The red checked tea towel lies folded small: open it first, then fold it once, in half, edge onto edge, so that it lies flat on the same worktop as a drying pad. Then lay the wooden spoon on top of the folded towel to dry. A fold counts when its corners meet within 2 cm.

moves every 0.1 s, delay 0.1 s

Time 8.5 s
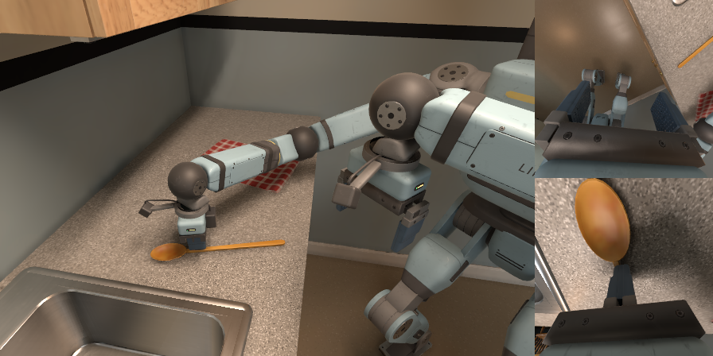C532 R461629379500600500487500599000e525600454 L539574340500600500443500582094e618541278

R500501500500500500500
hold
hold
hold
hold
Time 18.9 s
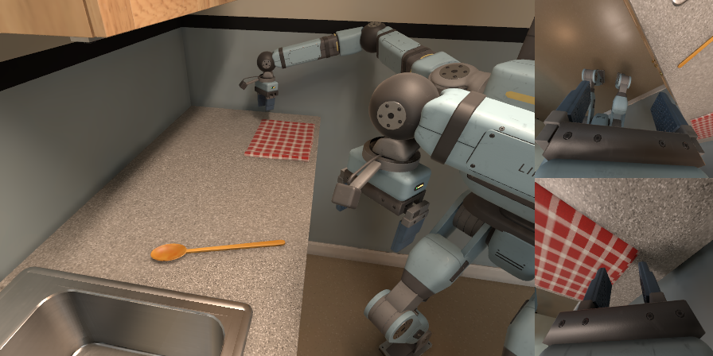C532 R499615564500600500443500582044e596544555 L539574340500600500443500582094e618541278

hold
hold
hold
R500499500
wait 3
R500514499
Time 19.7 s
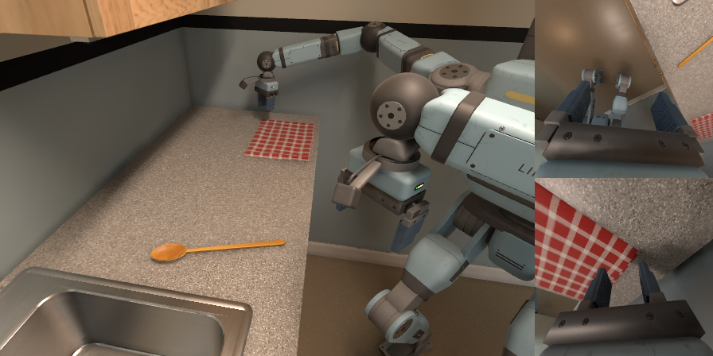C532 R499615564500600500443500582044e596544555 L539574340500600500443500582094e618541278

R501529499
R500534500
R500532501
R500524500
R500516500
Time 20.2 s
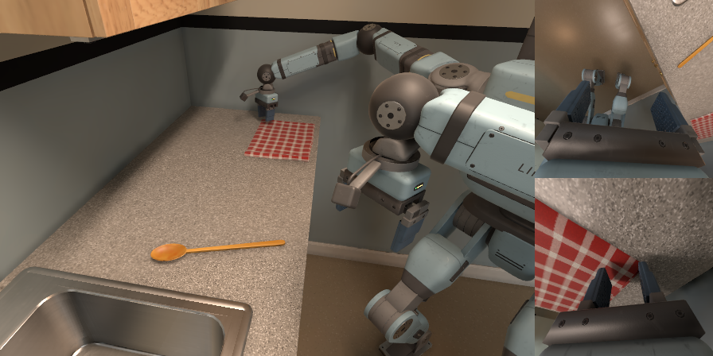C532 R499628564500600500443500582044e592546555 L539574340500600500443500582094e618541278

R501508500
R501506501500499499490
R500506501500499499490
R499506500500500500490
R500506500500500500490
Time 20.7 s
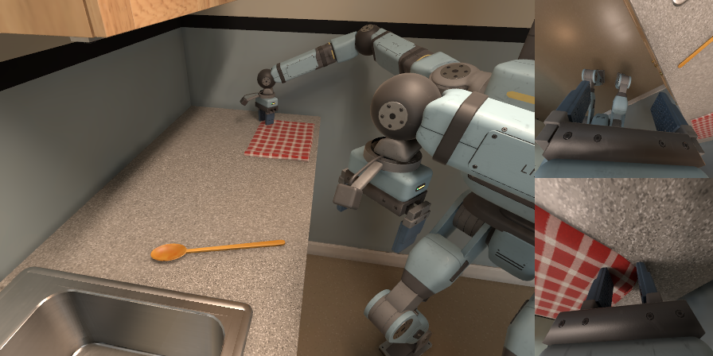C532 R499631564500600500443500582035e591546554 L540574339500600500443500582094e618541278

R501506501500500500490
R500506500500500500490
R498506500500500500490
R499506500500500500490
R500506501500500500492
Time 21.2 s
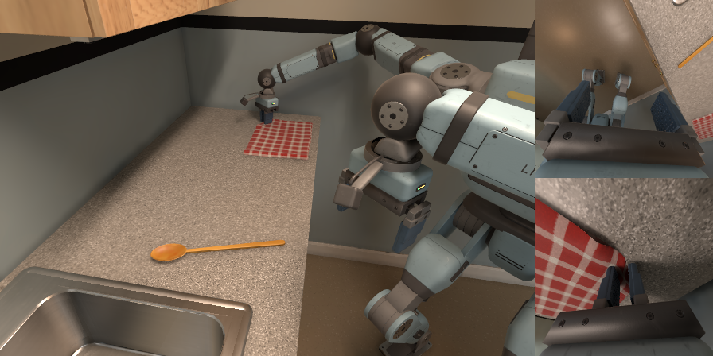C532 R499631564500600500443500582016e591546555 L540574339500600500443500582094e618541278

R500506501500499499492
R498504499
R498490499
R499475500500500500495
R500478500
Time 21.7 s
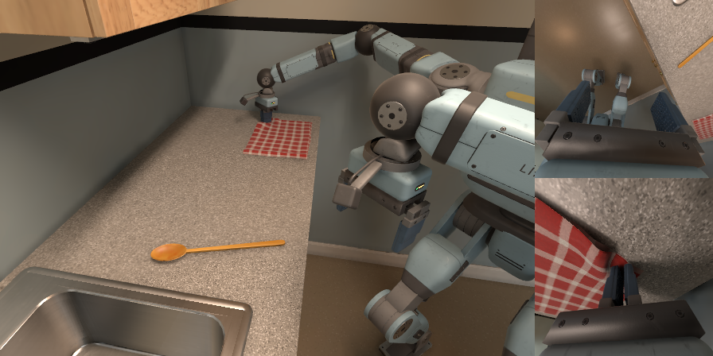C532 R499628563500600500443500582002e593545555 L539574340500600500443500582094e618541279

hold
hold
hold
hold
hold
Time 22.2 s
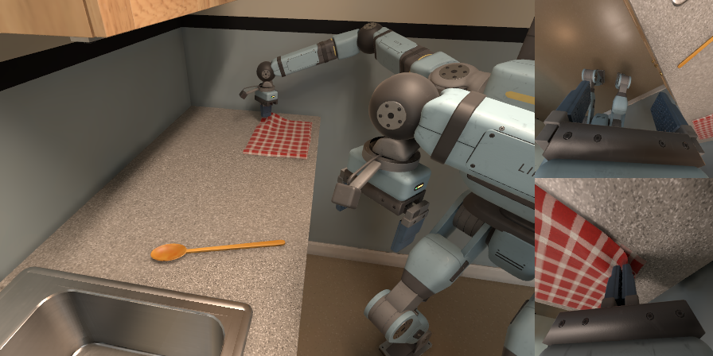C532 R499624563500600500443500582002e593545555 L539574340500600500443500582094e618541278

R502487494e507501502
R503475488
R505464482
R507457478
R509455475
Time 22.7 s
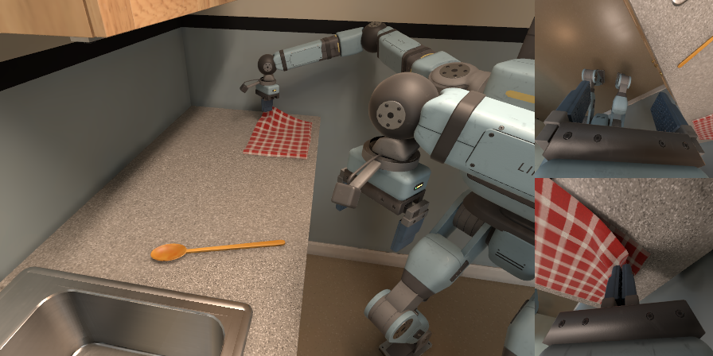C532 R501611557500600501443499582002e599542556 L539574340500600500443500582094e618541278

R510457474499500500500
R511459472
R513460470
R514462469500504500500
R515464467500509500500
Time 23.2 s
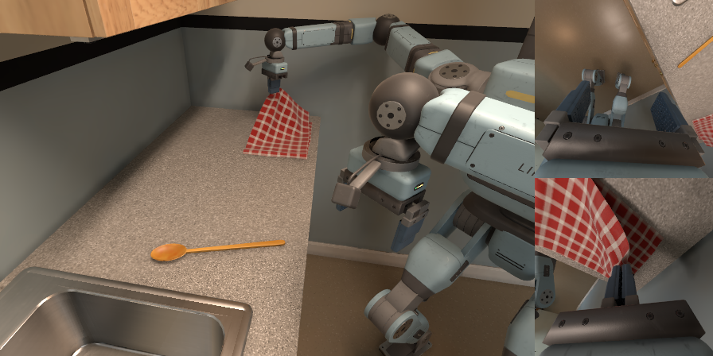C532 R508588542500600500444499583002e608536556 L539574340500600500443500582094e618541278

R516467464499512499500e510497500
R517470462499513499500e506496499
R517473460499513500500e506495499
R517477457499513500500
R516481455500514500500
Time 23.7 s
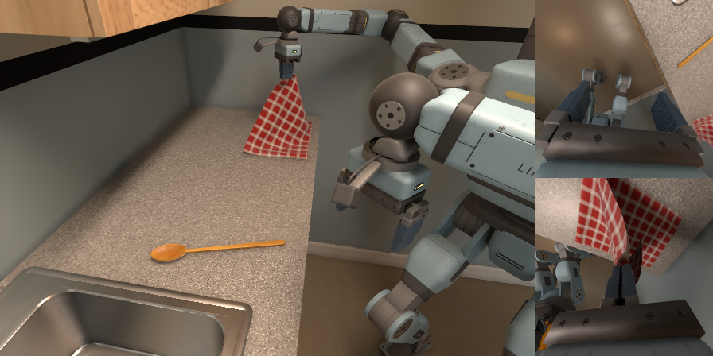C532 R517572524500600500462500592002e612533556 L539574340500600500443500582094e618541278

R514486453500514499500
R512492451499513499500
R510497450499513500500
R507502449499514500500
R504507448499514500500e468505497
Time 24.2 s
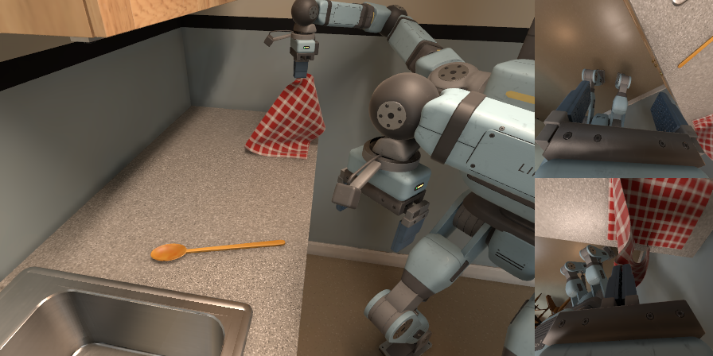C532 R526565495500600501489499599002e605530554 L539574340500600500443500582094e618541278

R499513449499513500500
R494517451499513500500
R490521453499513500500
R487523455499513500500
R484525458499514500500
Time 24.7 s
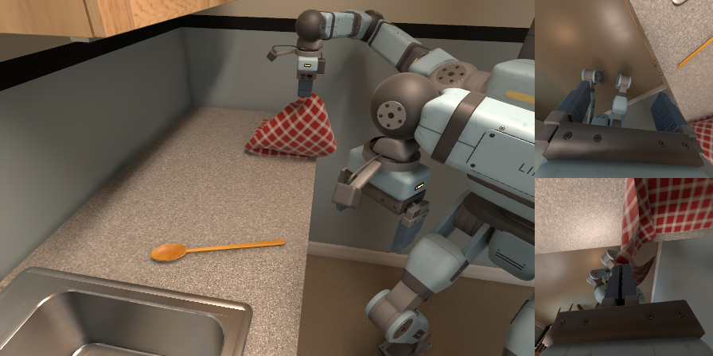C532 R525573468500600501515499599002e579538549 L539574340500600500443500582094e618541278

R481528460499514500500
R478529463499513500500
R476530465500513500500
R474531468500513500500
R472531470500513501500
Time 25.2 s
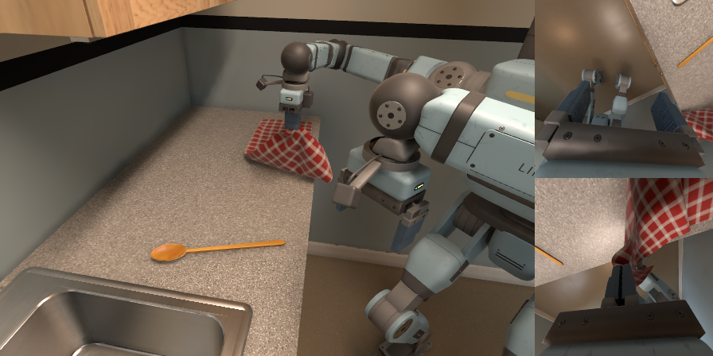C532 R516587448501600500538500593002e557558538 L539574340500600500443500582094e618541278

R471531473500513501500
R470532475500513501500e476532471
R468533477500513501500e480527473
R466533479500514500500e482525473
R465533481499514500500
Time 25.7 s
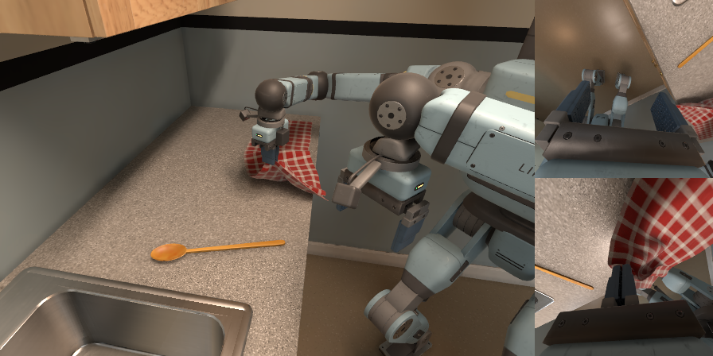C532 R498608431501600500562499578002e541582517 L539574340500600500443500582094e618541278

R464533483500513501500
R464533486500513501500
R465532488500512501500
R471526492500510501500
R480517495500507501523
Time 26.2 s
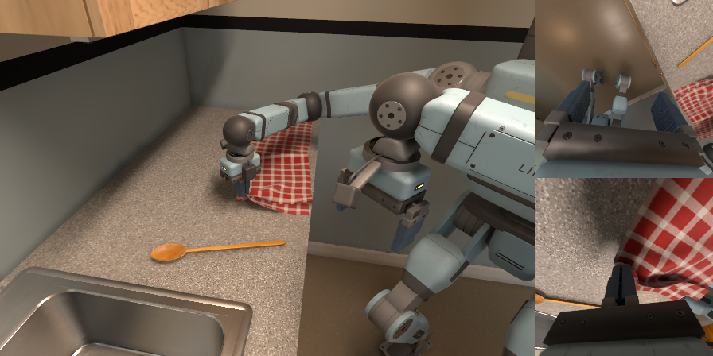C532 R480626422501600500579499561002e535594503 L539574340500600500443500582094e618541278

R490508498
R498502499500501501540
R500499501500500501538
R499500502500500500500
R499502501
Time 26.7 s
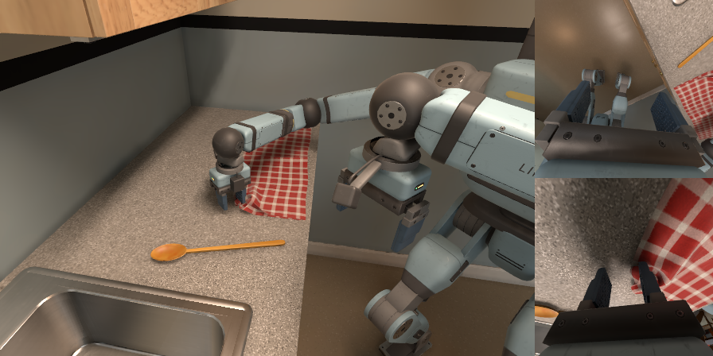C532 R476629420500600500582500557050e534595501 L539574340500600500443500582094e618541278

R499503498
R491503494
R482503490
R476502486
R475500485
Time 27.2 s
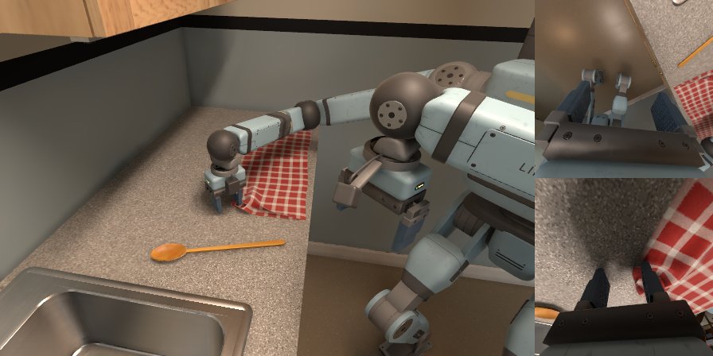C532 R471630417500600500582500557050e531597493 L539574340500600500443500582094e618541278

R480494488
R488487494500500501494
R501483508
R513482524
R523481539e516485544
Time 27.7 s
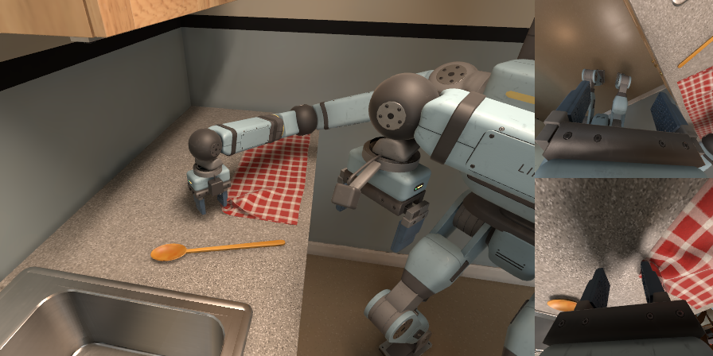C532 R464626414500600500582500557045e529595489 L539574339500600500443500582094e618541278

R528482548e523480554
R531484553e529477557
R532487554e532470556
R533489554e536461555
R533490554e539451551
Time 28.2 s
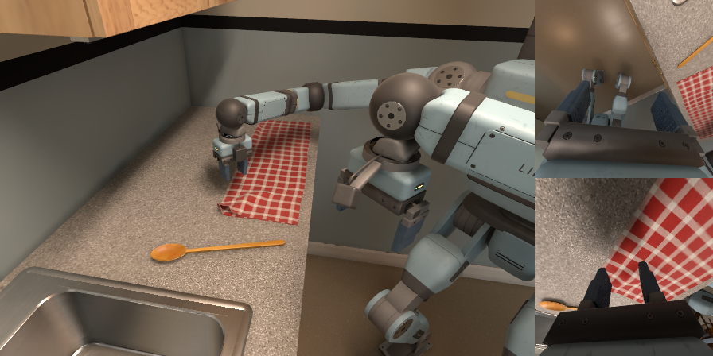C532 R478617441499600500582501557044e541583518 L539574340500600500443500582094e618541278

R533491554e542440545
R532492554e544430538
R532493554e547423529
R533494554e547428519
R533495554500500499500
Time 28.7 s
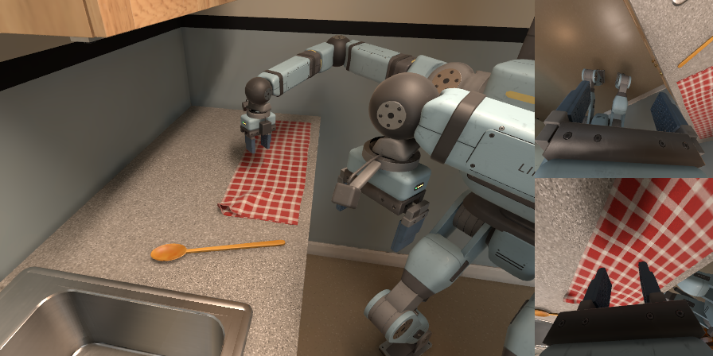C532 R496612475499600500582501557044e569541544 L539574340500600500443500582094e618541278

R532496555
R532497555
R532498555
R532499554
R532499554
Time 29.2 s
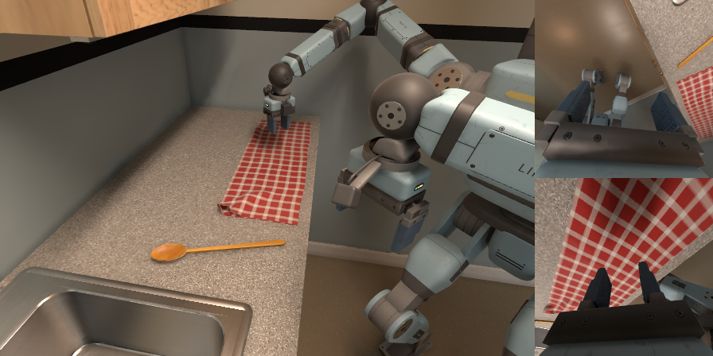C532 R511610503500600500582500557044e590520547 L539574340500600500443500582094e618541278

R531500554
R529501550
R518501530
R506500510
hold
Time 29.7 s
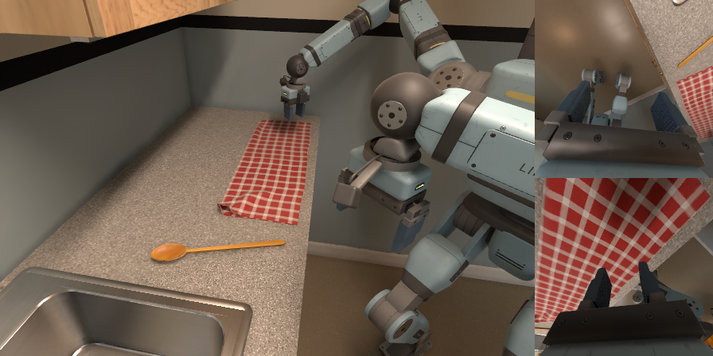C532 R526610529499600500582501557044e609511547 L540574340500600500443500582094e618541278

R499500499
hold
hold
R513502523e516502502
R527504547
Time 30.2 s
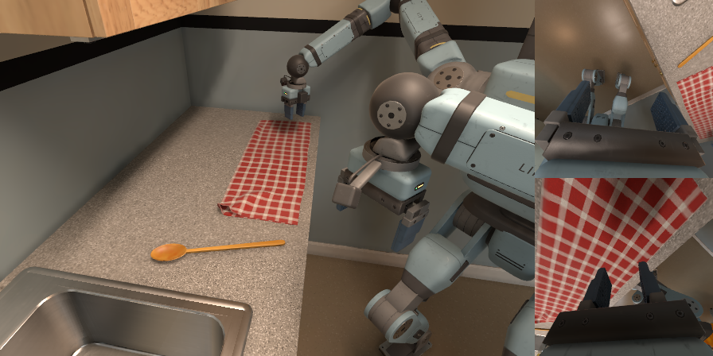C532 R527610531500600500582500557044e612511548 L539574340500600500443500582094e618541279

R533505555
R532507553
R524508542
R516507529
R509504516
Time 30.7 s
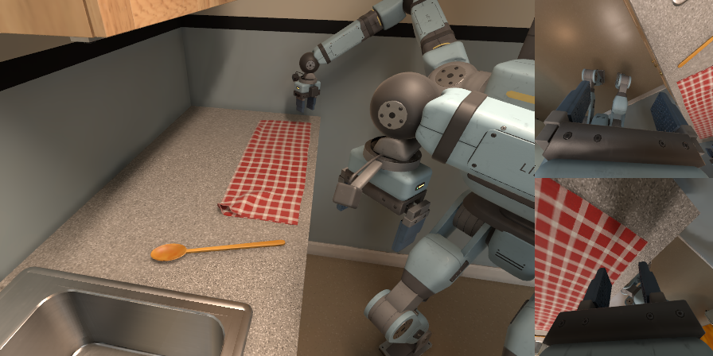C532 R541614558500600500582500557044e624513549 L539574340500600500443500582094e618541278

hold
hold
R500500499
R500503499
R498514499
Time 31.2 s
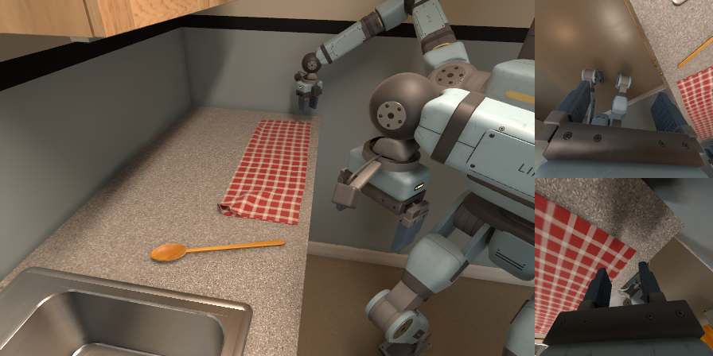C532 R542615561500600500582500557044e625513549 L539574340500600500443500582094e618541278

R496527498
R495533498
R497532498
R499525499
R500516500
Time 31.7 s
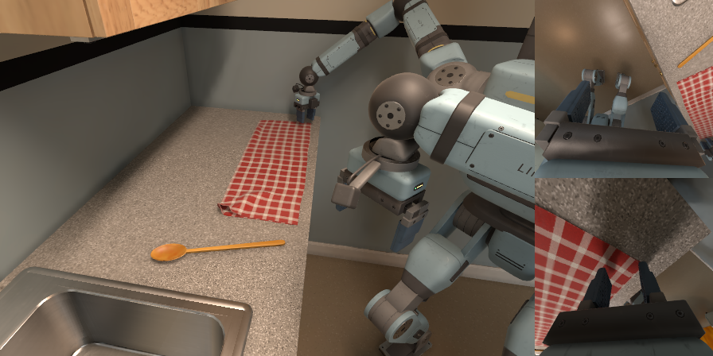C532 R541630560500600500582500557044e616519552 L539574340500600500443500582094e618541278

R501507499
R501505499500500500490
R500505500499500500490
R499505501499500499490
R500505500500500499490
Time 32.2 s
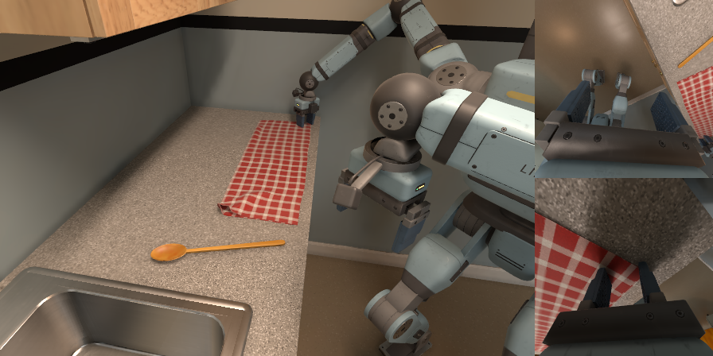C532 R541631559500600500582500557035e616519552 L540574339500600500443500582094e618541278

R501505499500500500490
R500505500500500500490
R500505502499500500490
R500505501499500499490
R501505499500500499492
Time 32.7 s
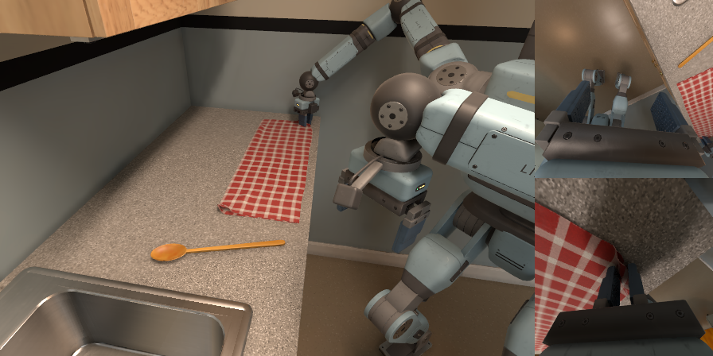C532 R541631559499600500582501557013e616520552 L540574339500600500443500582094e618541278

R500505500500500500494
R500502502
R500488502
R499474501
R500478500500500500495
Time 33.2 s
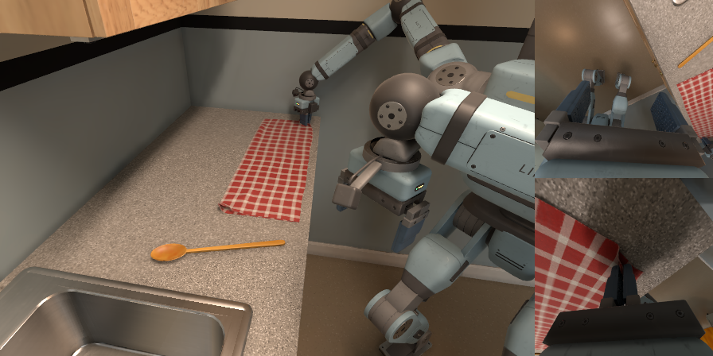C532 R541630560500600500582500557004e617518552 L539574340500600500443500582094e618541278

R501491499
hold
hold
hold
hold
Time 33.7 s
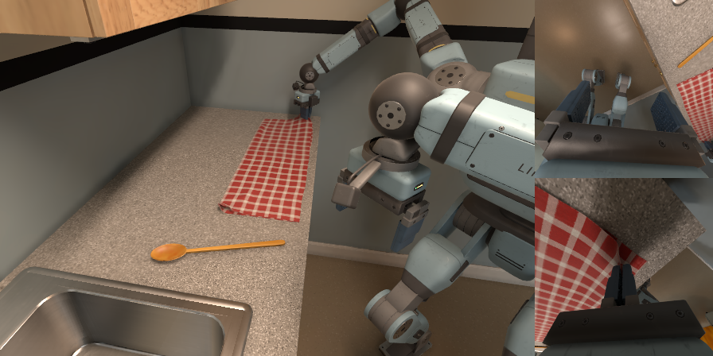C532 R540624560500600500582500557003e619516551 L539574340500600500443500582094e618541278

R492491497500503501500
R483483494499508502500
R477475492498511502500
R473469490498513503500e498498499
R473465489498514504500e499496498
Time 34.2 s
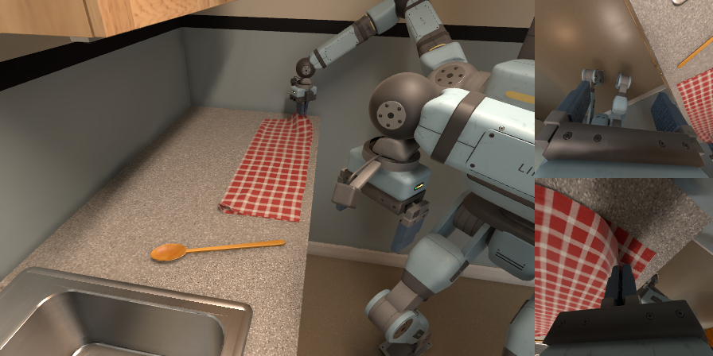C532 R533615557497600498589503546003e618514550 L539574340500600500443500582094e618541278

R475465488497514504500e498492496
R477464488497514504500
R478462488497514503500
R480460489496515503500
R483460490496515503500
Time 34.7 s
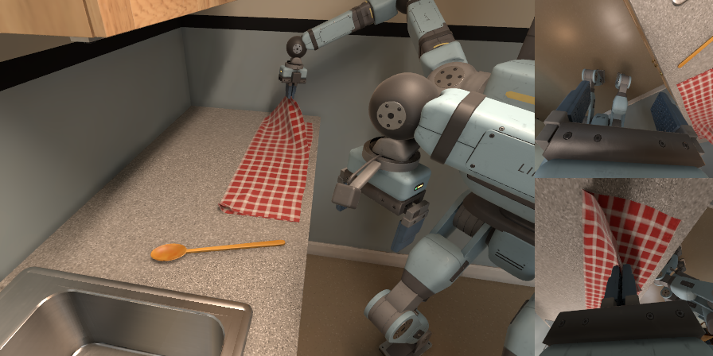C532 R520594549490599494597511519003e617509547 L539574340500600500443500582094e618541278

R487458491496514503500
R487459493496514503500
R482470502496514503500
R476485512496514503500
R469504517495514503500
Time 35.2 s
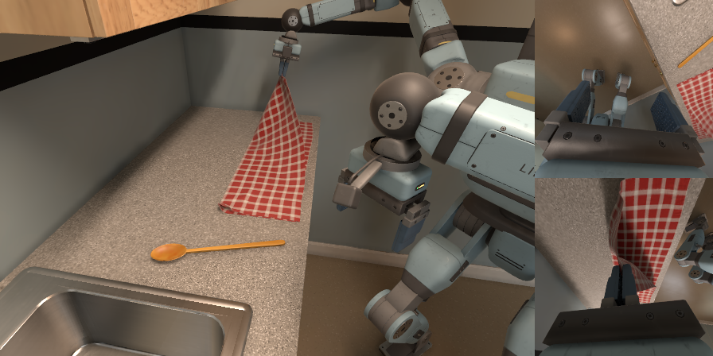C532 R512575546483598491598516494003e617505545 L540574339500600500443500582094e618541278

R466518518495514503500
R465524517495514503500
R466526515495513502500
R466527514495513502500
R466527513495514502500
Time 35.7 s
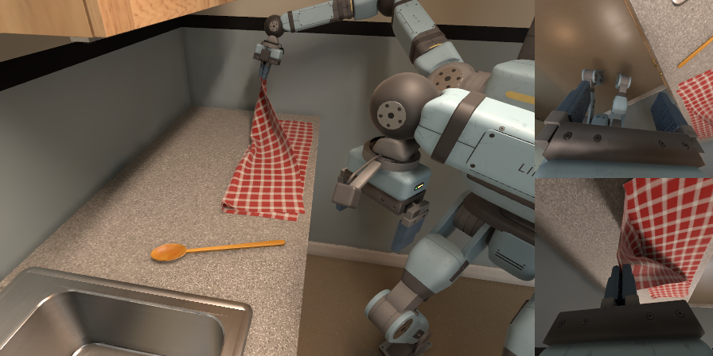C532 R493583554476596486592518466003e601514548 L539574340500600500443500582094e618541278

R466528513495514502500
R467528512495514502500
R467528511494514502500
R467529511494513502500
R467530511494513502500
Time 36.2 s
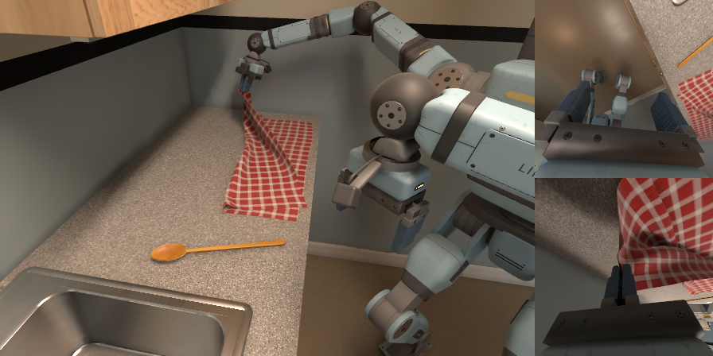C532 R474598560470594482580515441003e583529548 L539574340500600500443500582094e618541278

R467530510494514502500
R468531510494514502500
R469533510494513502500
R470534509493513501500
R472533508493512501500
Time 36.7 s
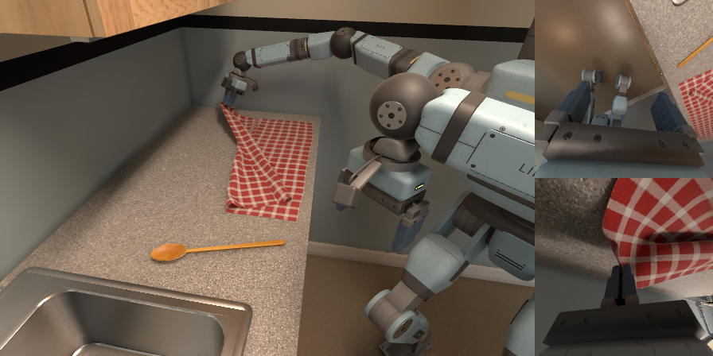C532 R455617566462590478560506420003e562555541 L539574340500600500443500582094e618541278

R478527507495510501500
R486519504497507501522
R493510501
R496503499500501500540
R499500500500501500535
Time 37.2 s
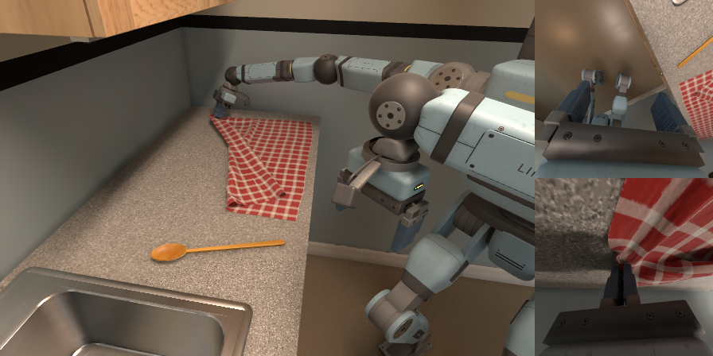C532 R446627568458588477549500413026e553568534 L539574340500600500443500582094e618541278

R501500501
R501501501
R498503501
R495503509502500503500
R492501518505502507500
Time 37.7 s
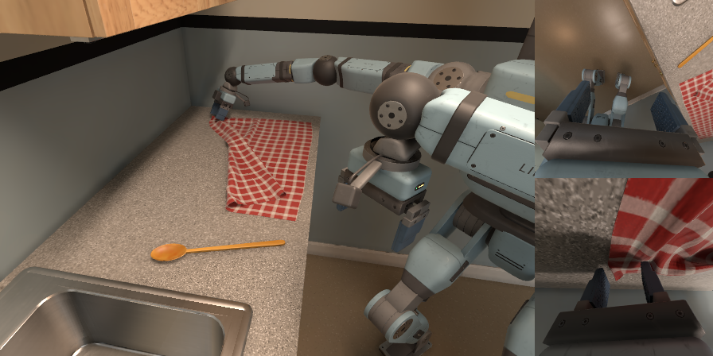C532 R445628568457588477548501412050e551570532 L539574340500600500443500582094e618541278

R491498521507503510500
R492496518507502510500
R496491511
R499486502
R504476492
